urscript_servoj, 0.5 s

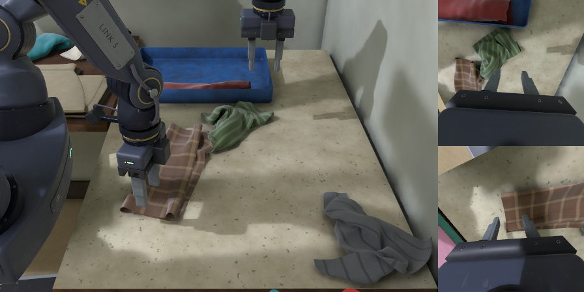R joints -40 39 -19 124 -14 28 58, 339 -73 54, 0 0 -100, 35 93 0, 50. L joints 1 49 11 62 -30 75 -81, 605 197 162, 0 0 -100, 99 -12 0, 46. Torso joints 489. Base. Camera 398 -712 611, 9 80 -59, 99 -11 0
servoj([-0.7040, 0.6793, -0.3295, 2.1663, -0.2404, 0.4824, 1.0133]) # right
rq_move(140) # right
servoj([0.0106, 0.8499, 0.1984, 1.0808, -0.5189, 1.3072, -1.4087]) # left
rq_move(149) # left
set_torso([0.489])
set_base([0.000, 0.000, 0.0000])

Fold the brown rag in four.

servoj([-0.6712, 0.7757, -0.3254, 2.1527, -0.2389, 0.3943, 1.0082]) # right
